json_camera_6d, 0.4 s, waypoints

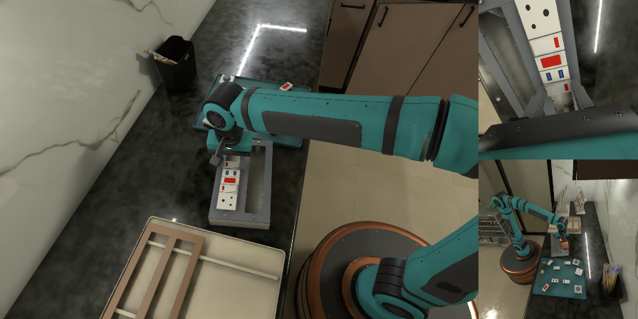R -21 12 750, 3 57 82, -99 -7 8, 49. Base. Camera 692, -3 -57 -82
{"arm": {"position": [-0.021, 0.012, 0.750], "rotation": [-0.106, 0.821, -0.561, -0.994, -0.073, 0.081], "gripper": 0.049}, "base": [0.000, 0.000, 0.000]}

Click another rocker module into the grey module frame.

{"arm": {"position": [-0.021, 0.015, 0.754], "rotation": [-0.106, 0.819, -0.564, -0.994, -0.071, 0.084], "gripper": 0.039}, "base": [0.000, -0.001, 0.001]}
